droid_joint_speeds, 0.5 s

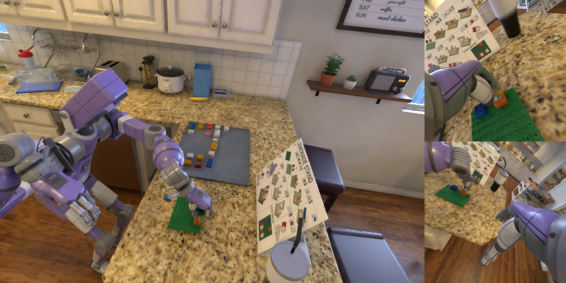R joints 140 80 -52 119 -84 108 -142, 382 -334 245, 0 0 -100, 100 0 0, 96, tips 15 -12 123, 21 106 124, 4 106 125, -13 107 122. L joints 125 -11 -81 44 54 -79 64, 678 -118 50, 1 -4 -100, -99 -14 0, 7, tips 15 -36 124, 23 -58 125, 7 -58 125, -11 -43 55. Torso joints 338. Base. Camera 811 -610 782, -18 79 -58, 96 27 8

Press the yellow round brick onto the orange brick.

[0.00, 0.00, 0.00, 0.00, 0.00, 0.00, 0.00, 0.00, 0.000, 0.000, 0.000, 0.000, 0.000, 0.000, 0.000, 0.000, 0.000, 0.000, 0.000, 0.000, 0.01, -0.02, 0.01, -0.05, 0.00, -0.01, 0.00, 1.00, 0.000, 0.000, 0.000, 0.000, 0.000, 0.000, 0.000, 0.000, 0.000, 0.000, 0.000, 0.000, 0.000, 0.000, 0.000, 0.000]
